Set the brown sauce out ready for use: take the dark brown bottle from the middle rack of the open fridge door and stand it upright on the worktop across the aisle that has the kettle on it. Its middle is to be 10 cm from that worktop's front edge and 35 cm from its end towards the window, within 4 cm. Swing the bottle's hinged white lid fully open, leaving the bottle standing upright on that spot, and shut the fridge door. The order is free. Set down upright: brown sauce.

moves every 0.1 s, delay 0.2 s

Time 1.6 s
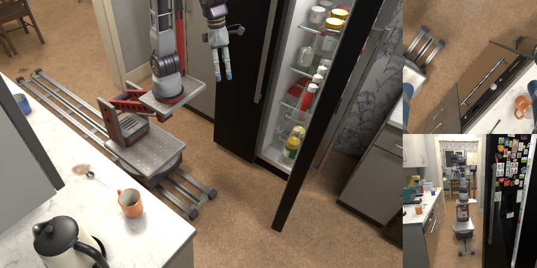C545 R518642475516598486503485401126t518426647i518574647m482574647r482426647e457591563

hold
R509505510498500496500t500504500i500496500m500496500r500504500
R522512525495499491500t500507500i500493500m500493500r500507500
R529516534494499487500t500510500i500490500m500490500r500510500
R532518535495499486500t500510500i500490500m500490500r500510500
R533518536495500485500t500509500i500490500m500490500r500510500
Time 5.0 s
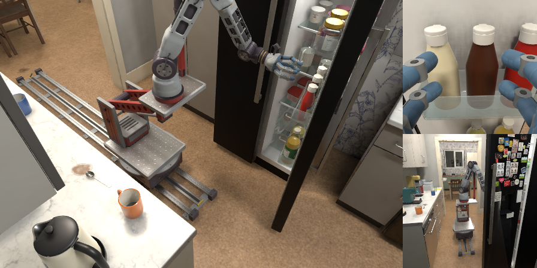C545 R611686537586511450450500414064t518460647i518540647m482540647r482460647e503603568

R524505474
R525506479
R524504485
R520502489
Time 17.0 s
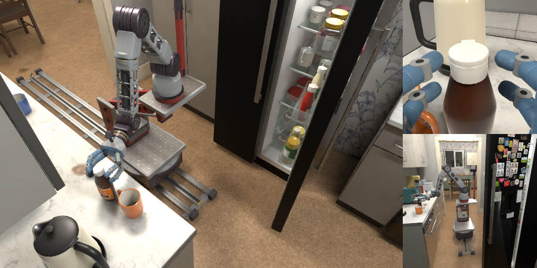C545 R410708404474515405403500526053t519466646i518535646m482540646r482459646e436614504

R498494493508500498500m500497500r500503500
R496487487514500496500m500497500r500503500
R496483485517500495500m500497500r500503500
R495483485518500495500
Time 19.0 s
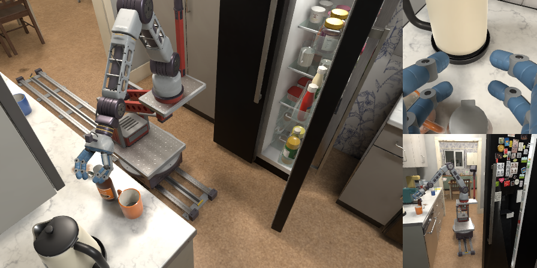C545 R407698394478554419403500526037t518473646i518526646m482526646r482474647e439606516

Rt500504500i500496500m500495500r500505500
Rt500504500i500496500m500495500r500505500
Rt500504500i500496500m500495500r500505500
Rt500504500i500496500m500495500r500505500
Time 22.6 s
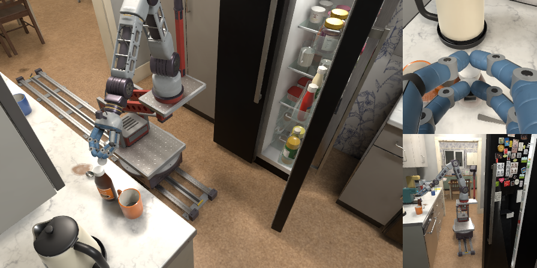C545 R412689412478554419403500526000t518493646i518505646m482507645r482494645e444596535

R500480500t500519488i500472481m500474483r500526483
R500493500t500512493i500481489m500483490r500517490
Rt500504497i500491495m500493496r500507496
Rt500499499i500499499m500501500r500499500
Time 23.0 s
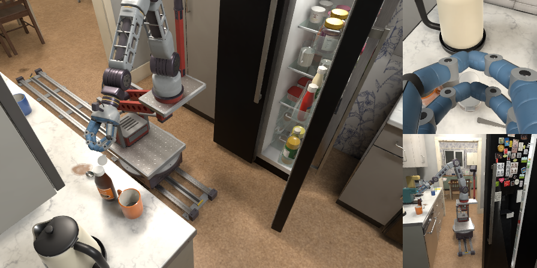C545 R412681412478554419403500526000t518494645i518504645m482506644r482495644e445595539

R504501501m500501500r500499500
R522501504500495501500i500499500
R543500508499490503500t500501500
R552501511498487504500
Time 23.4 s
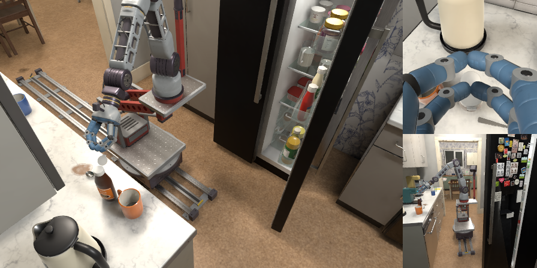C545 R418681413481554418402499521000t518491645i518505646m482508645r482493645e446595540

R554502511498487503500i500498499
R554503510499486502500t500513494i500483490m500483491r500517491
R554504510499486501500t500524485i500468476m500468478r500531478
R553505510499485501500t500518489i500475483m500475484r500524484
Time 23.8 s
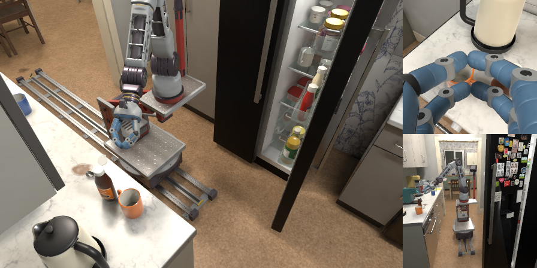C545 R439682417494551414400495504000t518492645i518504645m482506644r482494644e451593546

R554506511499485501500t500510494i500485491m500486492r500514492
R553506511499485501500t500502498i500495497m500496498r500504498
R553507510499484500500t500498500i500502501m500503501r500498501
R552508510499484500500t500498500r500498501
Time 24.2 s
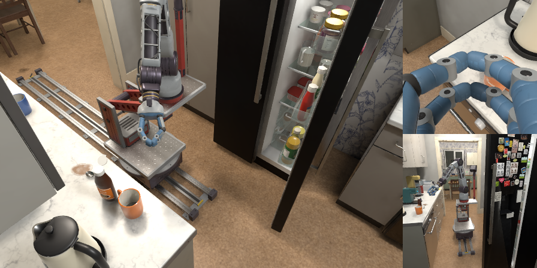C545 R463684422511550414402492483000t518493644i518504644m482506644r482495644e454592548

R553509510499484500500
R553509510500484499500t500505498i500493497m500493497r500507497
R552510509501484499500t500518490i500476484m500476485r500524485
R551510509500484499500t500527482i500464470m500464472r500536471
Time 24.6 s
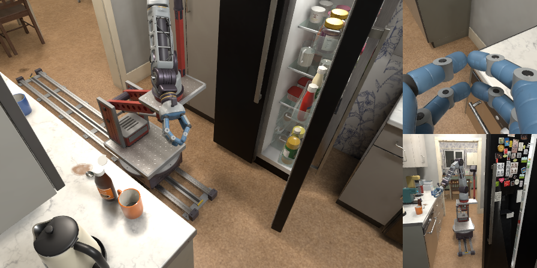C545 R486687426531549418408492461000t518491644i518505645m482508644r482494644e457593546

R552511509501484498500t500521487i500470478m500470479r500529479
R552512509501484498500t500514492i500479486m500479487r500520487
R551512509501484499500t500507496i500488493m500489494r500511494
R551513509502484499500t500500499i500498500m500498500r500501500
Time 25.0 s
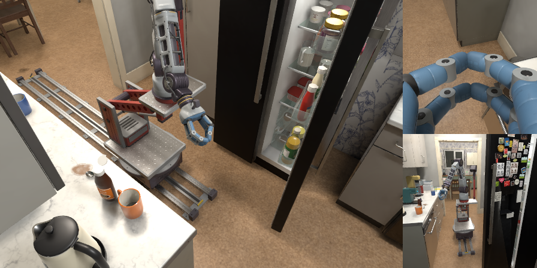C545 R512692431552549430422494438000t518493643i518503643m482506642r482496642e461595540

R551514509502483498500t500496501i500504502m500504502r500496502
R551515508502484498500m500504502r500496502
R551514508502484498500
R551515509502484498500t500511495i500484491m500484491r500516491
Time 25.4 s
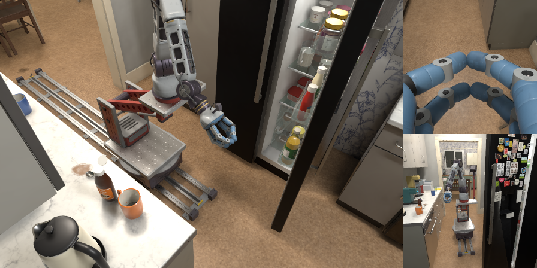C545 R533698435566550443436497423000t518490644i518506645m482509644r482492644e468598531

R550516508502484499500t500524487i500468477m500468478r500532478
R550517508502484499500t500527483i500464470m500463472r500536471
R550517508502485499500t500520488i500471479m500472481r500528480
R550518508502485499500t500513492i500479487m500480488r500520488
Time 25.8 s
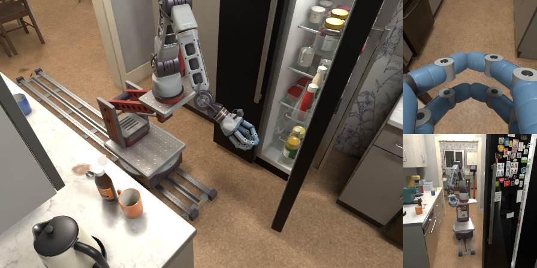C545 R558705440579550465459501409000t518494642i518503643m482505642r482496642e477605520

R550518509501485499500t500506496i500488493m500489494r500511494
R550519509501485499500t500499500i500498499m500499500r500501500
R550519508501485499500t500495501i500504502m500505502r500496502
R549520508501485499500m500504502r500496502
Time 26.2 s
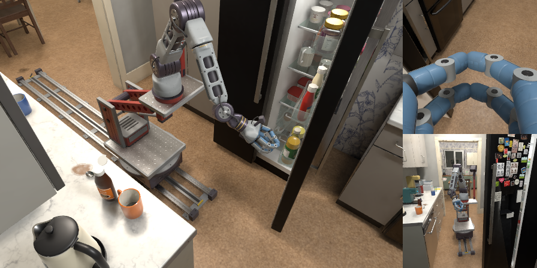C545 R581713444585550484480503402000t518491643i518504644m482507643r482494643e489615511

R549520509500485499500t500498501
R549521508499486500500t500512495i500484491m500484492r500516492
R549521508499486500500t500524487i500468477m500468479r500532478
R549521508498486499500t500527482i500464470m500464472r500537471
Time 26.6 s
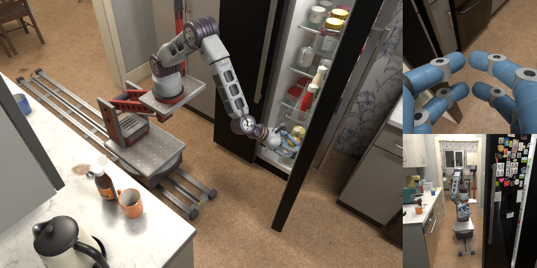C545 R600721447586550501500503400000t518491643i518504644m482507643r482494643e502629503

R545521507498488499500t500520488i500472480m500472481r500528480
R528513505498492500500t500513493i500480488m500480489r500520488
R509504502t500506497i500489494m500489495r500511494
R500499500500500499500t500499500i500498500m500499500r500501500
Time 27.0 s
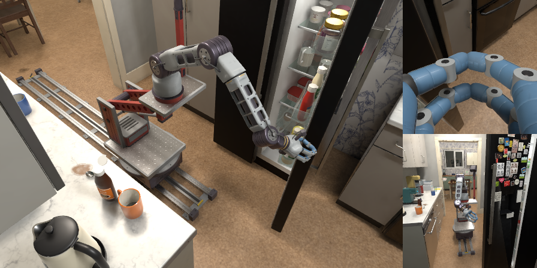C545 R618730451585551515518500402000t518493642i518503643m482505642r482496642e513644499

Rt500495501i500504502m500505502r500495502
Rt500496501i500504502m500504502r500496502
Rt500498501r500498501
Rt500513495i500483491m500483491r500518491 B505500500
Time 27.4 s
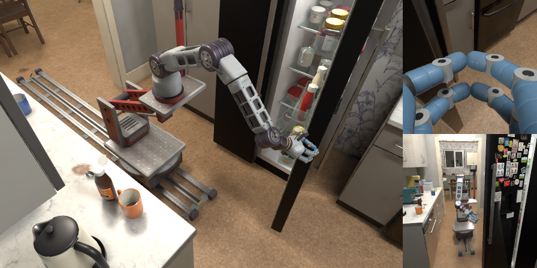C545 R618729451585550516518500402001t518489643i518506645m482509644r482492644e513644499

Rt500525486i500467476m500467477r500533477 B518500500
Rt500527482i500464470m500464471r500536471 B534500500
Rt500519488i500472480m500472481r500527481 B545499500
Rt500512493i500481488m500481489r500519489 B548499499
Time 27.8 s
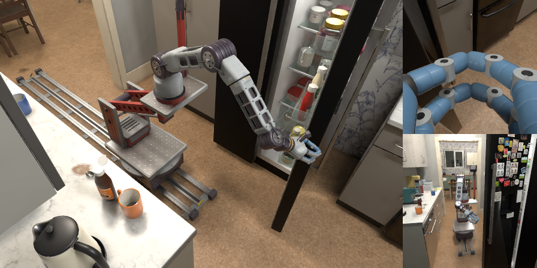C545 R623729446585550515518500402000t518494642i518503643m482505642r482496642e519644494

Rt500506497i500489494m500490495r500510495 B542500499
Rt500499500i500499500m500499500r500500501 B528500500
Rt500495502i500504502m500504502r500495502
Ri500504502r500496502
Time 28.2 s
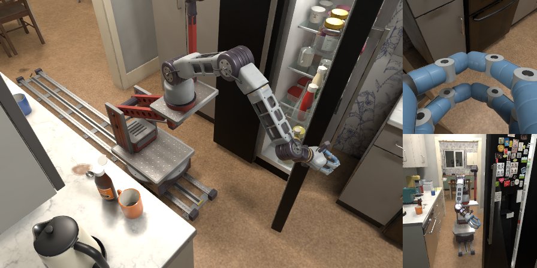C545 R637730434585550515518500402000t518492642i518504643m482507642r482495643e533644482

Rt500498501
Rt500513494i500483490m500483491r500517490
Rt500525486i500467476m500467478r500533477
Rt500527482i500464470m500464472r500536471
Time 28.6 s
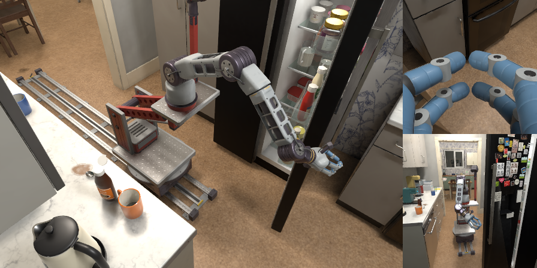C545 R637729435585550515518500402000t518491643i518504644m482507643r482494643e532644482

Rt500519488i500472480m500473481r500527481
Rt500512493i500480488m500481489r500519489
Rt500505497i500489495m500490495r500510495
Rt500498501i500499501m500500501r500500501
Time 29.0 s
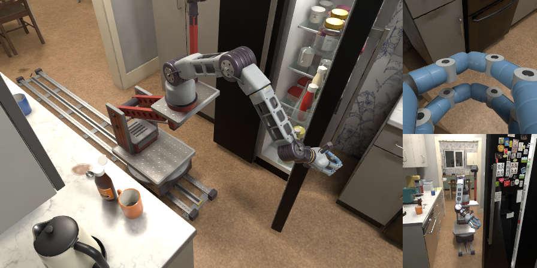C545 R637729435585550515518500402000t518494642i518503643m482505642r482495642e532644482

Rt500495502i500504503m500505503r500496503
R502501501m500504502r500496502
R519504507500498500500t500502499i500497498m500497498r500503498
R539508515500495500500t500516492i500478486m500478487r500522487
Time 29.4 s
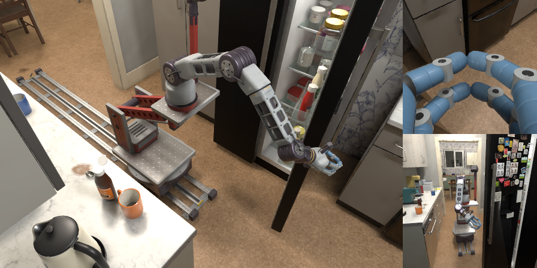C545 R638730435585550516518500402002t518489644i518506645m482509644r482492644e533644482

R548511521500494500500t500527483i500464471m500464473r500536473
R547510523500495500500i500467474m500467476r500533475
R539506527500495500500t500517490i500475483m500475484r500525483
R529503532500495500500t500510495i500483490m500484491r500516491
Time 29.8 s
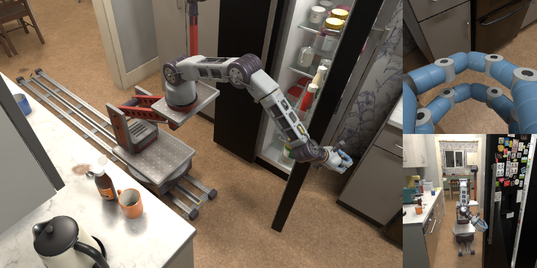C545 R656733443584550522525500403000t518494642i518503643m482505642r482496642e543655485

R513500530500496499500t500503499i500493497m500493497r500507497
R500500525t500496502i500502502m500503502r500497502
R490499519t500496501i500504502m500504502r500496502
R485500518t500497501
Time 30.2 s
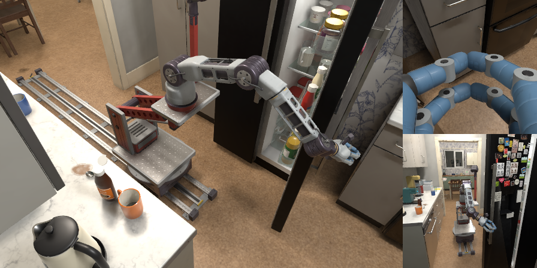C545 R662734456583550527531500405000t518491643i518505644m482507643r482493644e548655490

R478500517500499500500t500504499i500495498m500496498r500503498
R470500520500498501500t500517492i500477486m500477487r500519487
R464500523t500527484i500464472m500463474r500533475
R459500527500499500500t500528483i500463470m500462472r500535473
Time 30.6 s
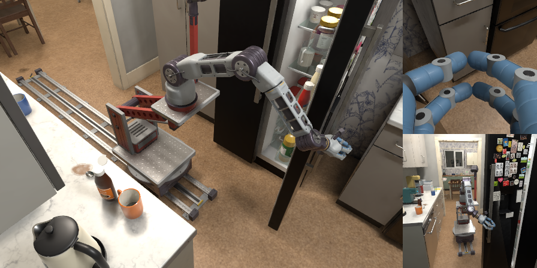C545 R653734463582550528532500405000t518492643i518504644m482507643r482496642e544646492

R458500531500498500500i500463471
R459500534t500527484i500462471m500462473r500534475
R461500536500499500500m500462473r500535475
R463500539500498500500t500527483i500461470m500461472r500536474
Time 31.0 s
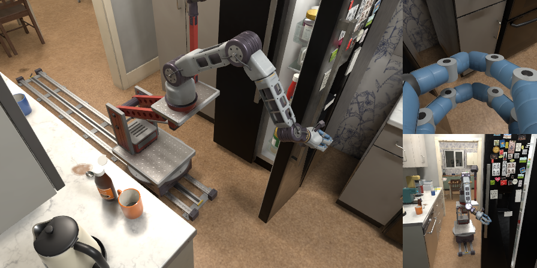C545 R636734476582550529534500406000t518495643i518504644m482506643r482497642e537632497

R467500541500498501500t500524484i500463472m500464474r500534475
R469499543500498501500t500518489i500470480m500471481r500526482
R472500545500498500500t500511493i500478487m500479488r500518489
R475500547500497500500t500505497i500487494m500488494r500509495
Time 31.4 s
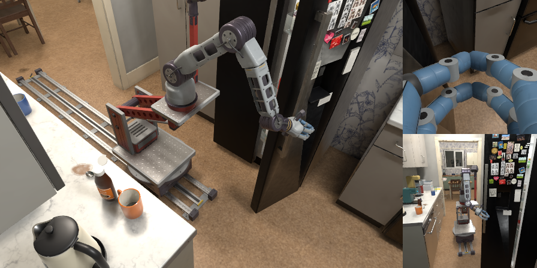C545 R620734493581550531536500407000t518496643i518505645m482506644r482497643e531622504

R478500548500497501500t500498501i500498500m500499500r500499501
R481500549501497500500t500497501i500500501m500501501r500497501
R484500550500496500500m500501500
R487500551500496500500
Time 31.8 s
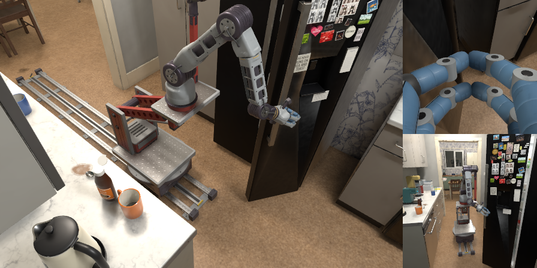C545 R611734515579550535540500408000t518492645i518506646m482508645r482494644e530616513

R491500552500496500500t500509494i500485491m500486492r500514492
R494500552500496500500t500521487i500470478m500470480r500530480
R497499553500495500500t500525482i500466471m500465473r500535473
R500500553500495500500t500517489i500474481m500474483r500526483
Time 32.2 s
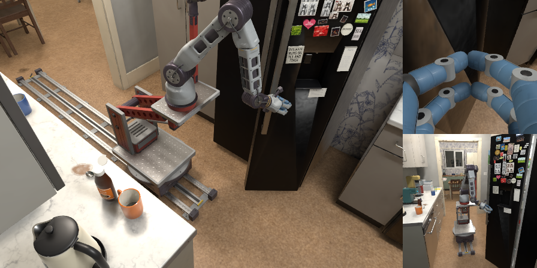C545 R606734540577550540546500411000t518494643i518503644m482506643r482496643e532613524

R503500553500495500500t500510494i500483489m500483490r500517490
R506500552500495500500t500503498i500492496m500492496r500507496
R509500550500496500500t500496501i500502501m500502501r500498501
R511500547500497500500t500501500i500496499m500496499r500503499
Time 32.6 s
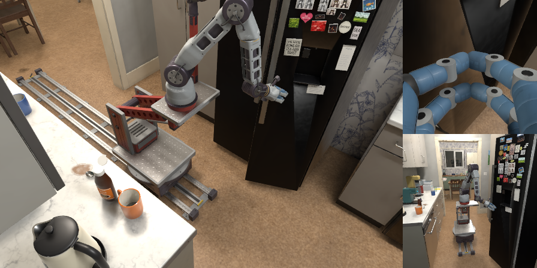C545 R608734560574550545552500415000t518493643i518504644m482506643r482495643e536612537

R512500543500497500500t500514494i500480488m500479489r500520489
R512500539t500522489i500470480m500470481r500529481
R513500533500498500500t500524486i500467476m500467477r500533477
R512500527500498500500t500526484i500464472m500464474r500536474
